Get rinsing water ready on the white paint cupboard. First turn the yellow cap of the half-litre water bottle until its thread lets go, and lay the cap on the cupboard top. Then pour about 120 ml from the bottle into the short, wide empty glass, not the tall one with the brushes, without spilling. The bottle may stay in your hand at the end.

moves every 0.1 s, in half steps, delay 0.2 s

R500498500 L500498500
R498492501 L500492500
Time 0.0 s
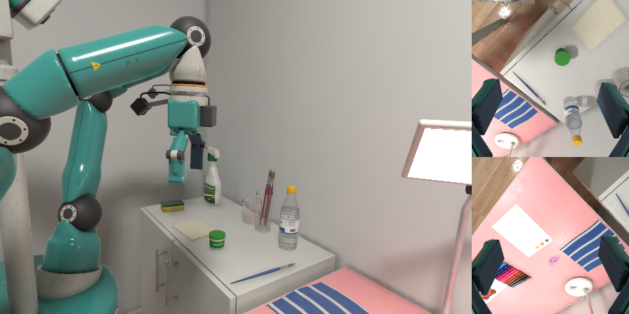C510 R482532380500600500517500598096e424507353 L461524476500600500517500599096e398499474

R498480501e500482500 L498480501e500482500
R500464500e499464498 L498464501e498464501
R500450500e501456502 L497450499e500456500
R500446500e505460506 L499446498e504458500
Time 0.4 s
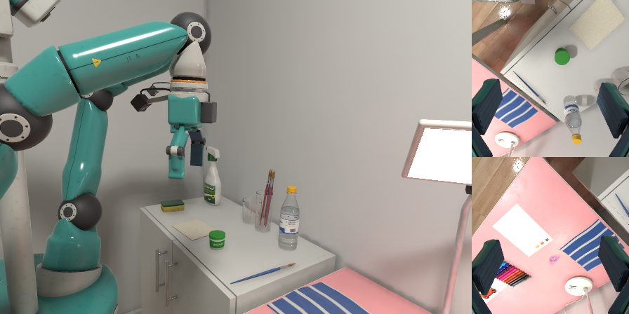C510 R482528380500600500517500598096e425503354 L461520476500600500517500599096e398496474

R500448500e504462505 L500448500e504458500
R498454501e501460502 L500456500e500458500
R498458501e499458498 L498458501e498458501
R498462501e496456495 L498462501e496458500
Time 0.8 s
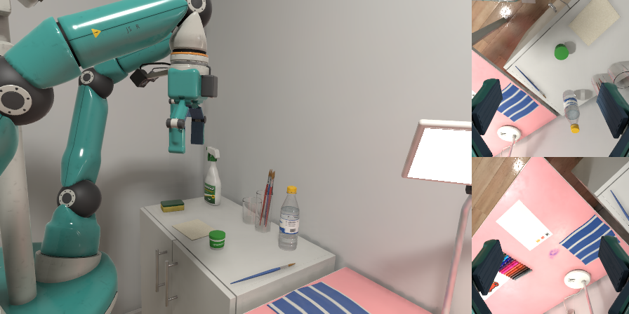C510 R482517380500600500517500598096e425495354 L461509476500600500517500599096e399487474

R500472500e491454491 L500472500e492462502
hold
hold
L498498501
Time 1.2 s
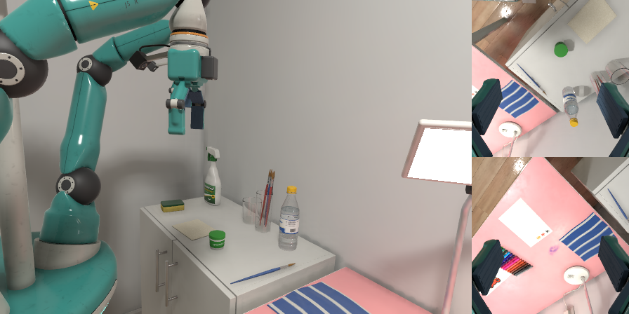C510 R482512380500600500517500598096e424487353 L461504476500600500517500599096e398479474

hold
hold
L505500502500500500460
L517508503499500498460
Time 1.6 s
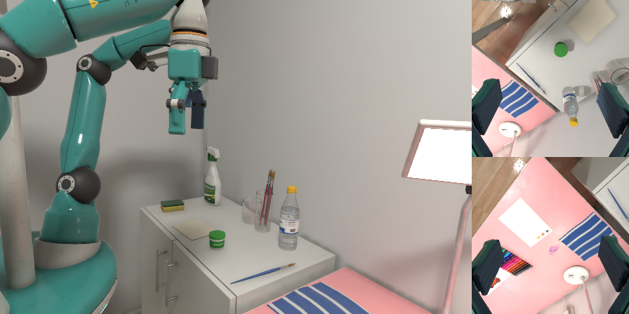C510 R482512380500600500517500598096e424487353 L461504476500600500517500599096e398479474

L540522505500498496460
L562534508499496494464
L579542510498496492500
L586546511499496489500
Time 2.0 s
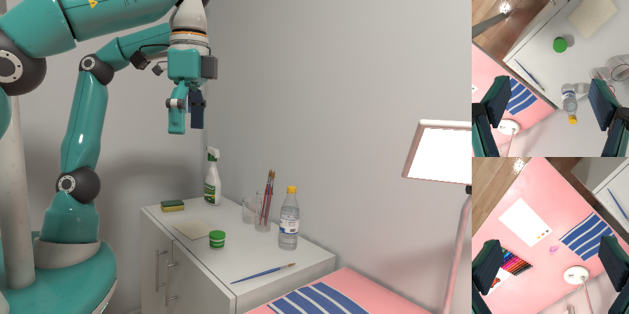C510 R482512380500600500517500598096e424487353 L469509477503600499516500599067e402479473

L586548511499496489500
L586548511499494489500
L588548512499494489500
L588548512499494489500
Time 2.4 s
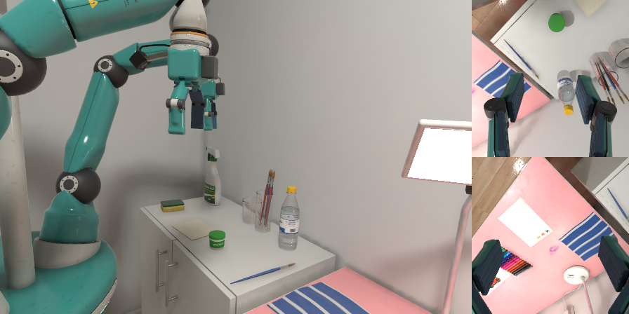C510 R482512380500600500517500598096e424487353 L488520480509600498512500599055e414481473

L588548512501494488500
L588548512501494488500
L588548512499494489500
L588548512499494489500
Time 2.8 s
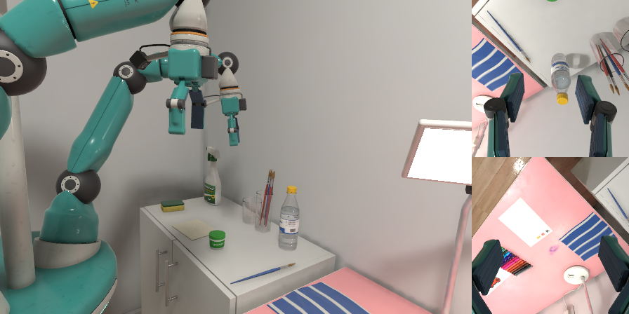C510 R482512380500600500517500598096e424487353 L507531483516599499508500600056e428485473

L588548512501494488500
L588548510501494488500
L588548510499494489500
L587548513499494489500
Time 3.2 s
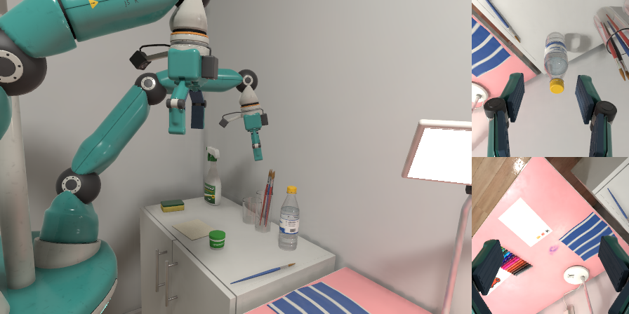C510 R482512380500600500517500598096e424487353 L528543485523597499503500600056e442493473

L581544511501494488500
L571538509502496490500
L550522507501496493500
L526510503
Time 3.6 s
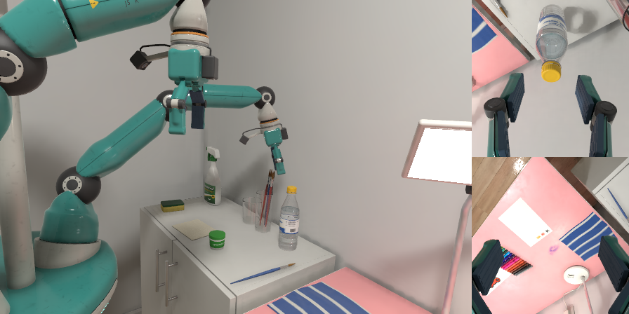C510 R482512380500600500517500598096e424487353 L543552488529596500500500600056e457506473

L509500500
hold
L500496500
hold
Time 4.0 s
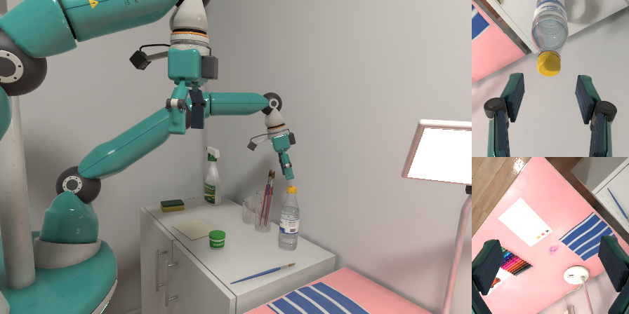C510 R482512380500600500517500598096e424487353 L547554488530595500499500600056e460509472

L500498500499500498492
L500504500
L503514501
L509532500
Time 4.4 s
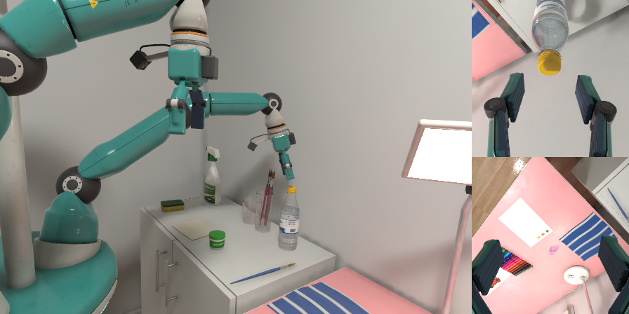C510 R482512380500600500517500598096e424487353 L547555488531595500499500600048e460509472

L513544498
L510538497
L504522500500500500460
L500510500500500500460
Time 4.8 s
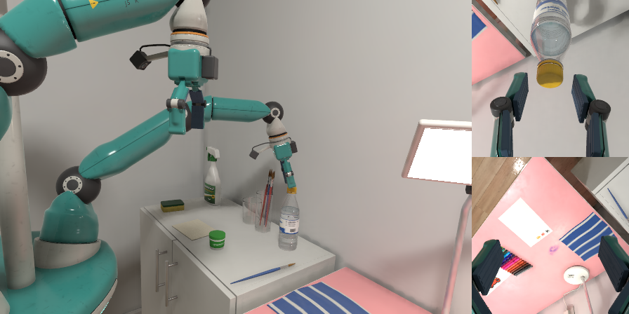C510 R482512380500600500517500598096e424487353 L550563488531595500499500600048e461511473

L500502500500500500460
L500498500502500499460
L500496500502500499465
L498496501500500500500
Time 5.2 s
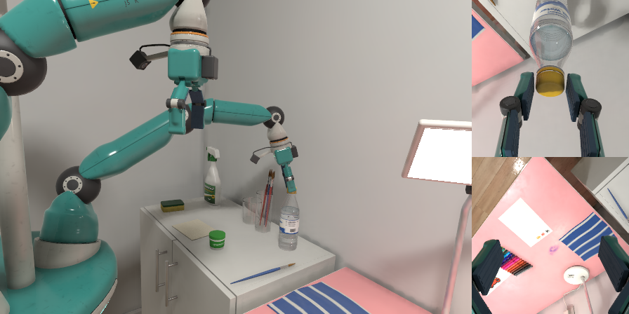C510 R482512380500600500517500598096e424487353 L550564488531595501499500600031e461512473

hold
hold
hold
hold
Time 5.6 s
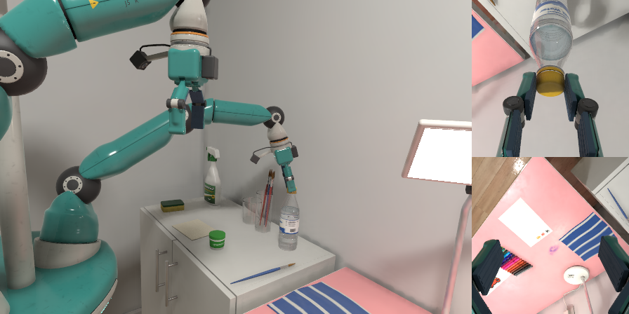C510 R482512380500600500517500598096e424487353 L550564488531595500499500600030e462512473

hold
L498494501
hold
L498492501
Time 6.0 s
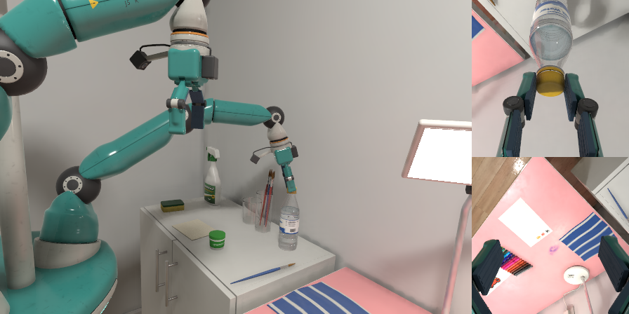C510 R482512380500600500517500598096e424487353 L550564488531595500499500600030e462512473

hold
hold
hold
R496502502501498502500 L497490499
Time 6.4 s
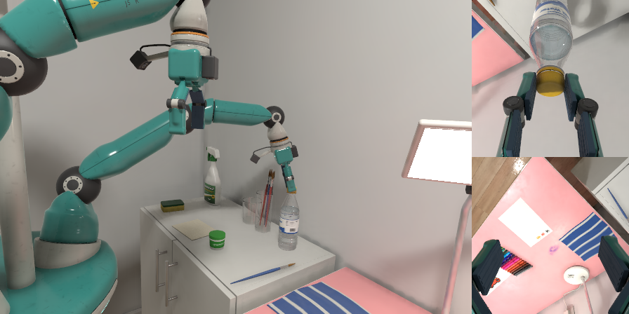C510 R482512380500600500517500598096e424487353 L550564488531595500499500600030e462512473

R495508507505496506500 L495482498
R489526519514490515500 L486466494499508498500
R486546531522484527500 L476452487499520498500
R483564542534482537500 L460444477500544500500
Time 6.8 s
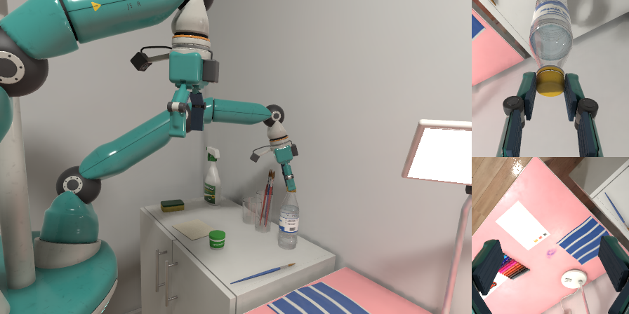C510 R481515382494600505514496599096e425487353 L549562487531595500501500600030e460510473

R483576551541482542500 L448448467500568500500
R484580554547488546500 L439462461500586500500
R487580555548496548500 L433478459500596500500
R491580554548504548500 L433490459499600503500
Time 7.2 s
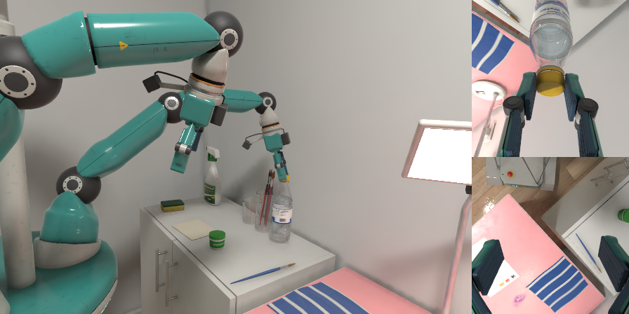C510 R478531392463588529506471596096e434493350 L539552481528595486545500589030e452502474

R495582554550512547500 L434494457499600503500
R501582551548520548500 L435496454498600501500
R502580550544526548500 L435494454500602500500
R508578552541534547500 L435494454500602500500
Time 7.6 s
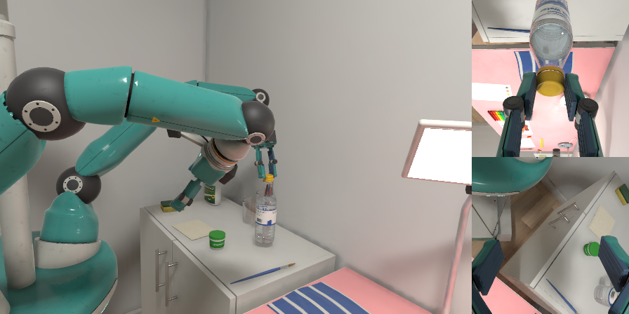C510 R477549404440555559528446579096e444504347 L525551471511595471594500535030e448498475

R512580552536542547500 L435496454498600501500
R515582548530548548500 L434496452499600503500
R519582548524550548500 L434494452501600502500
R523582547517554548500 L436494451500600500500
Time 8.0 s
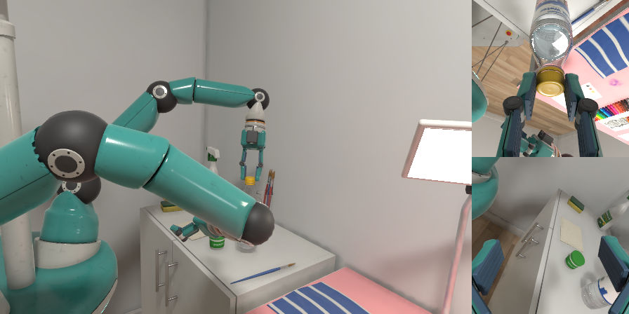C510 R480568416452511587572447546096e454517344 L510551460486595473588500453030e447496471

R526582548510556548500 L438496455498598501500
R529584546504558549500 L446498462498592501500
R533582544497556548500 L458502469500580500500
R529574537493550544500 L475506481500554500500
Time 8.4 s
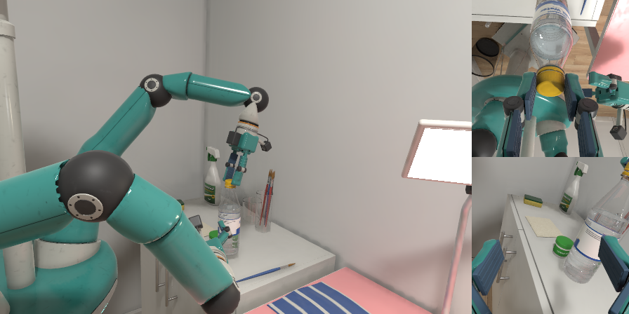C510 R486584425485494599595472513096e459529344 L499552452472595487544500410030e443491466

R524560531491540536500 L488506490498530501500
R516538519494526523500 L495502498498512501500
R507518510495514513500 L497498499
hold
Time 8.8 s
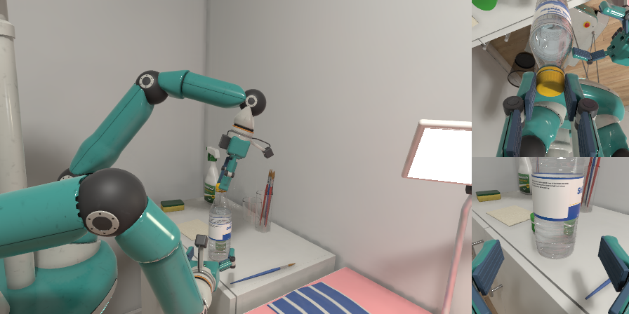C510 R491597431515498599599498485096e461534349 L496554449469595494517500401030e443490464

R498498501
hold
hold
hold
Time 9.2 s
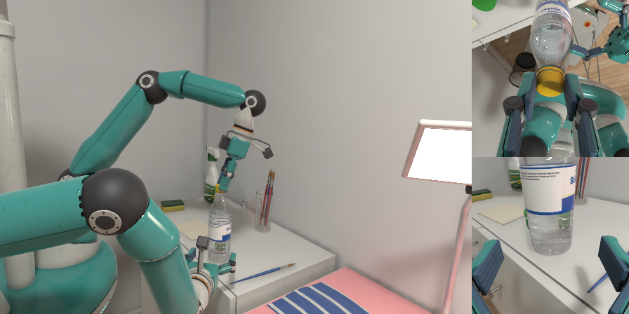C510 R492598431517500598598500483096e461534349 L496554449469595494517500402030e443490464

hold
R498494501
R498492501
hold
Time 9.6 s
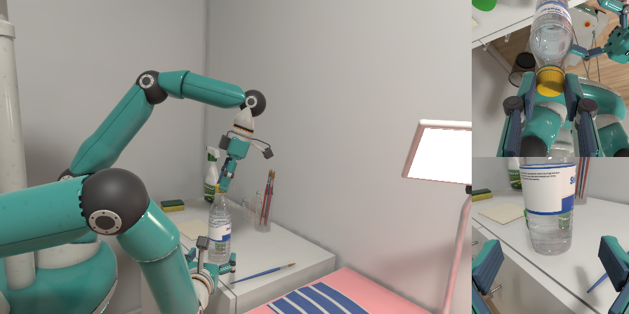C510 R492598432517500598598500483096e461533349 L496554449469595494517500402030e443490464

hold
hold
R499498507
R502498517
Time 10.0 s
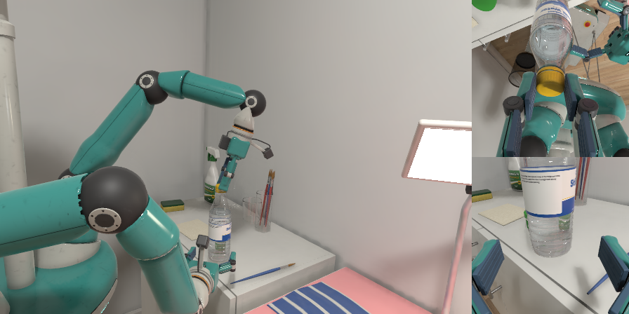C510 R491598432517500598598500483096e461533349 L496554449469595494517500402030e443490464

R506500539
R510500562500500500486
R509500573
R509498569
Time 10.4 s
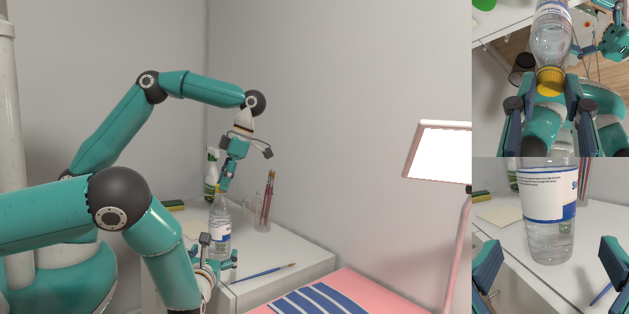C510 R493598440517500599599500483096e461535356 L496554449470595494517500402030e443490464

R506498548
R504498527500500500464
R501498511
hold
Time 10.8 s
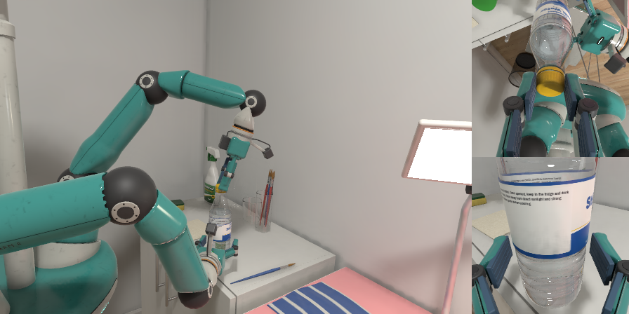C510 R495598451517500599599501483071e460537365 L496554449469595494517500402030e443490464

hold
R500496500
hold
hold
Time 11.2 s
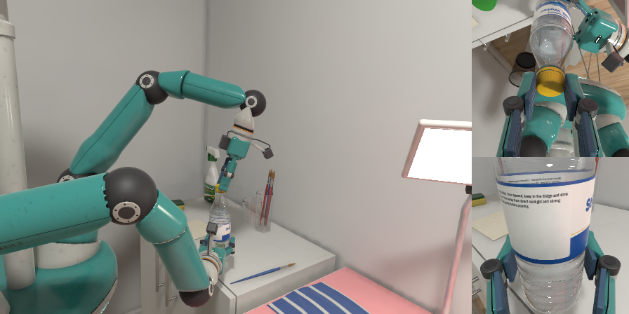C510 R495598451517500599599501483060e460537365 L496554449469595494517500402030e443490464

L498496501500492500500
L498496501500482500500
L498496501500456500500
L497494504500430500500
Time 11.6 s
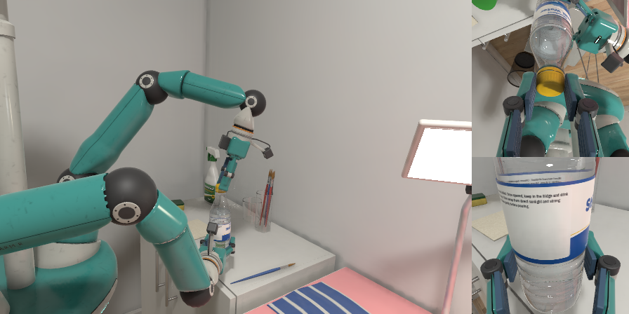C510 R495598451516500599599500484060e460537365 L496554449470595493522500402030e443490464

L495494504500412500500
R498496501500504500500 L495494504500402500500
L495494503500400500500
L496494502500404500500
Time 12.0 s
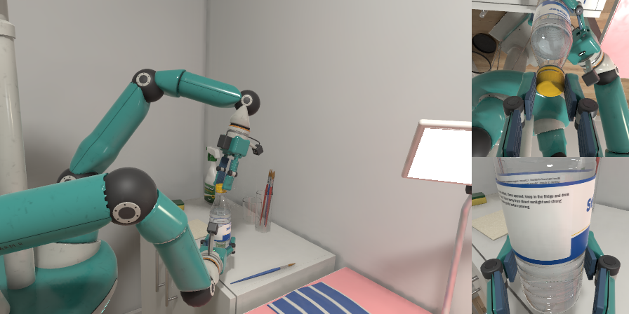C510 R495598451517500599599500483059e460537365 L495554450479595477574500432030e436488469

L496494500502404499500
L496494500502404499500
L496494500501404497500
L496494500499402498500
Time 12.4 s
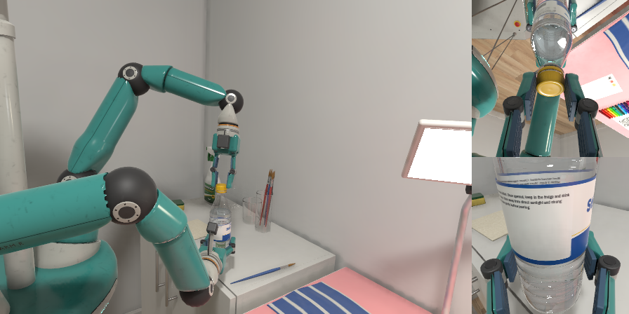C510 R495598451517500599599500483059e460537365 L494554450499595469600501498030e425484472

L496494500499402498500
L496494500502404499500
L497494499502406499500
L497496499501406497500
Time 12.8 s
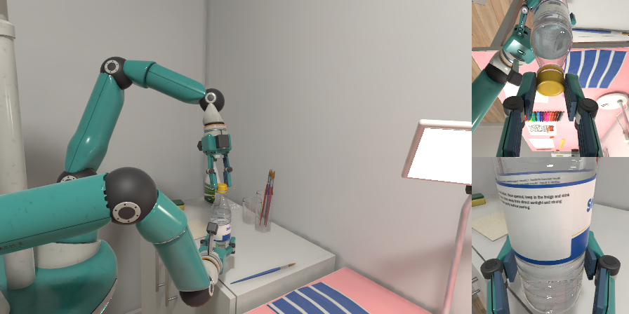C510 R495598451517500599599501483059e460537365 L494553449519595476576501565030e413480472

L499496498501406497500
L499494498500406500500
L501494497502408499500
L499496498502408499500
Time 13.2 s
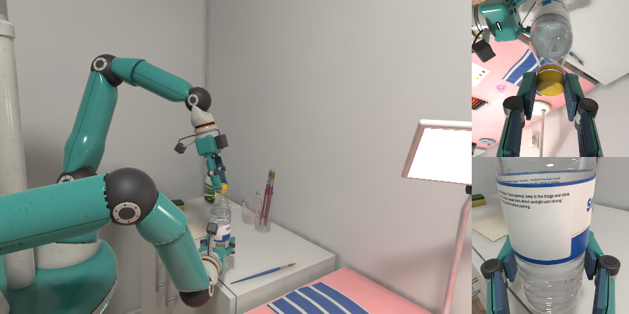C510 R495598451517499599599501483059e460537365 L493553449530595494517501599030e409480472

L499496498502404499500
L501496497502402499500
L503496496502402499500
L501496497502402499500
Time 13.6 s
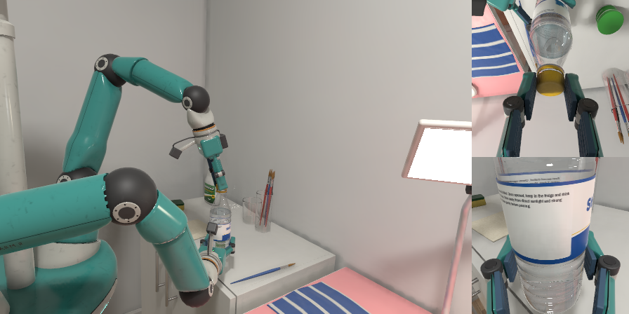C510 R495598451517500599599501483059e460537365 L493553448526595515449500586030e415480468

L502496499502402499500
L502496499502402499500
L502496499500402500500
L502496499502404499500
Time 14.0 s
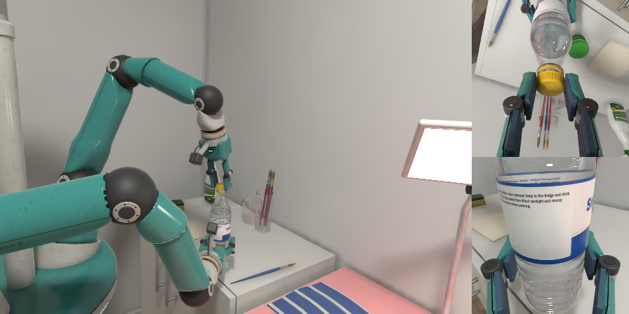C510 R495598451517500599599501483059e460537365 L494553447509595529405500530030e426481462

L503496501502404499500
L503496501502404499500
L501496502502408499500
L501498502499416498500
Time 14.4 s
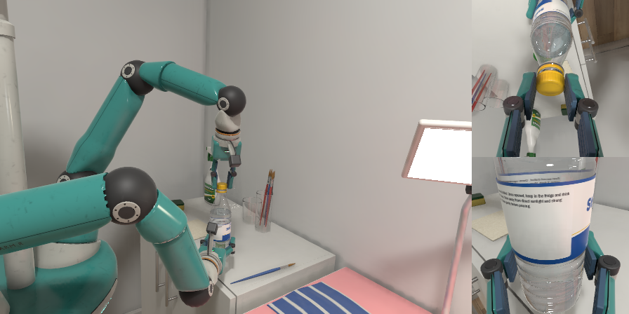C510 R495599451517500599598501483059e460537365 L495553448487595529408500460030e437485458

L499492503499438498500
L498482501500464500500
L497478499500484500500
L497478499
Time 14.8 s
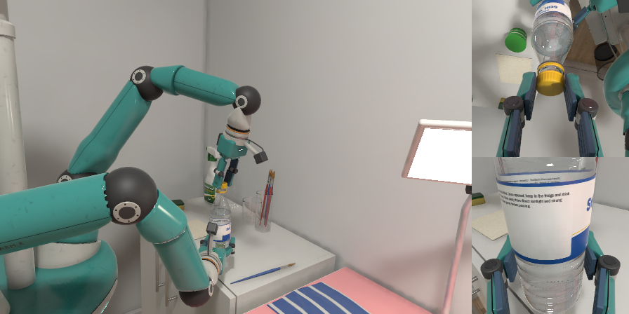C510 R495599451517500599599500483059e460537365 L495551448476595519438500422030e441488459

L498484501
hold
hold
L504496507
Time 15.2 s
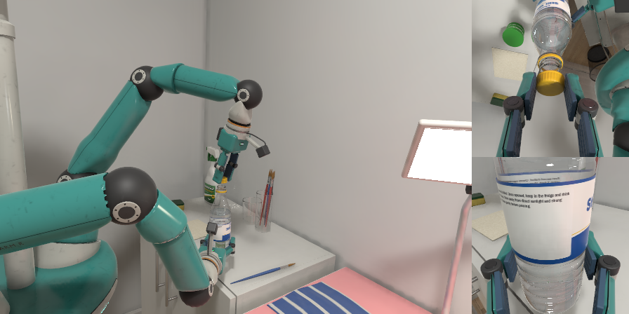C510 R495598451517500599599500483059e460537365 L495549448476595519438500421030e441488459

L508496516
L519496539
L531500563
L542516582
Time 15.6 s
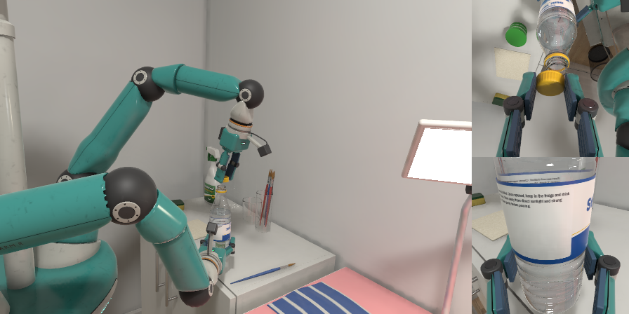C510 R495598451517500599599500483059e460537365 L498548452476595519438500421030e442489459

L548536588
L548562588
L542584580
L531598558
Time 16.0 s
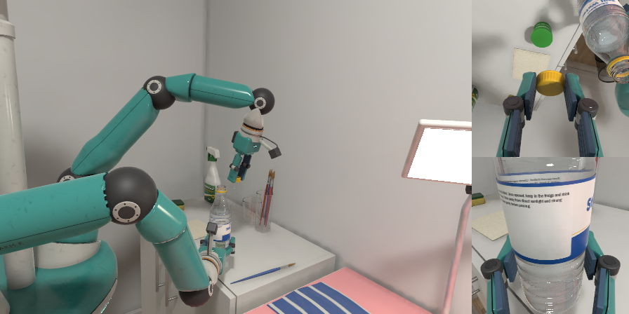C510 R495598451517500598598500483059e460537365 L508556470475595519438499421030e450496465

L519600535
L507602514
L500602504
L498602501
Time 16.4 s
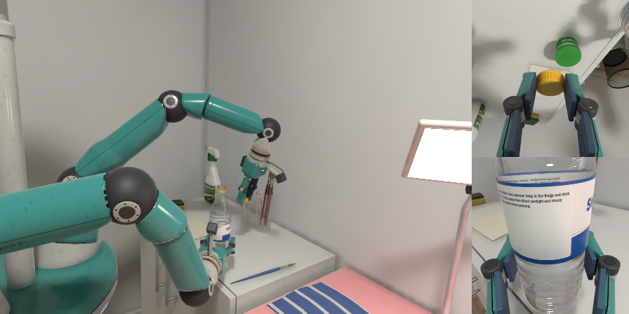C510 R495598451517500599599500483059e460537365 L513578479475595519438500421030e457504469

L500602500
L500598500
L498590501
L498570501
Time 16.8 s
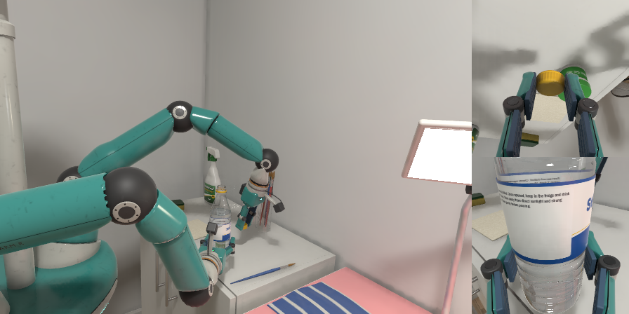C510 R495599451517500599599500483059e460537365 L513601479475595519438500421030e463512470

L498548501
L500524500
L497512499500500500518
L497504499
